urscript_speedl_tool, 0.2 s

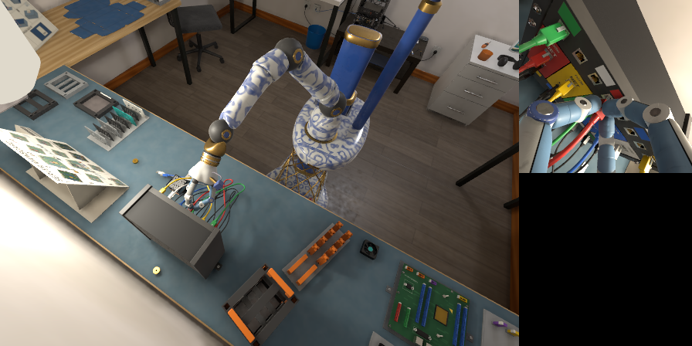R -167 713 307, -36 63 -70, -93 -34 17, 8, tips 0 -14 144, 4 2 141, -14 9 146. Base. Camera 953, 6 85 52, 100 -7 0

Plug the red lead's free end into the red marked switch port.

speedl(in_tool([-0.036, -0.020, -0.015, -0.24, 0.16, -0.07]), a=5)
rq_move(236)
set_thumb([0.000, -0.010, 0.001])
set_index([0.000, 0.000, 0.000])
set_middle([-0.005, 0.004, 0.001])
set_base([0.000, 0.000, 0.00])
